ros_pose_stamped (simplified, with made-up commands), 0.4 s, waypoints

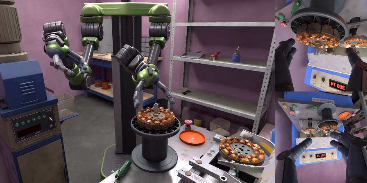R 697 -173 317, 39 68 -62, -87 50 1, 43, tips 0 -31 145, 12 29 146, -12 29 146. L 751 117 208, 74 17 -65, -26 96 -5, 121, tips 0 70 146, 12 -69 147, -12 -69 147. Camera 1413 36 480, -94 3 -33, 3 100 0
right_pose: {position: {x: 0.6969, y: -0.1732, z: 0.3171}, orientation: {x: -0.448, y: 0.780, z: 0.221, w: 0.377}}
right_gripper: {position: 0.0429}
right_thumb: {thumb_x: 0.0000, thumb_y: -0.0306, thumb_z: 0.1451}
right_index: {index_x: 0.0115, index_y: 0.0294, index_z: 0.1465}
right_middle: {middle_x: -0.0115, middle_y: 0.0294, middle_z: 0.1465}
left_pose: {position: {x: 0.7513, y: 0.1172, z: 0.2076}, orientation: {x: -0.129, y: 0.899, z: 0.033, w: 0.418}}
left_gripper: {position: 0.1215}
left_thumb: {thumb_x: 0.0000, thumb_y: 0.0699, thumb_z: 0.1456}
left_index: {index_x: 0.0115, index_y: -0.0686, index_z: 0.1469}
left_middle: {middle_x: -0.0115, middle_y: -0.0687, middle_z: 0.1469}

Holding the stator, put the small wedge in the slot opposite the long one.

right_pose: {position: {x: 0.6967, y: -0.1733, z: 0.3172}, orientation: {x: -0.448, y: 0.780, z: 0.221, w: 0.377}}
right_gripper: {position: 0.0432}
right_thumb: {thumb_x: 0.0000, thumb_y: -0.0309, thumb_z: 0.1451}
right_index: {index_x: 0.0115, index_y: 0.0298, index_z: 0.1465}
right_middle: {middle_x: -0.0115, middle_y: 0.0298, middle_z: 0.1465}
left_pose: {position: {x: 0.7374, y: 0.1668, z: 0.2169}, orientation: {x: -0.260, y: 0.839, z: -0.038, w: 0.477}}
left_gripper: {position: 0.0844}
left_thumb: {thumb_x: 0.0000, thumb_y: 0.0500, thumb_z: 0.1455}
left_index: {index_x: 0.0115, index_y: -0.0490, index_z: 0.1468}
left_middle: {middle_x: -0.0115, middle_y: -0.0491, middle_z: 0.1467}
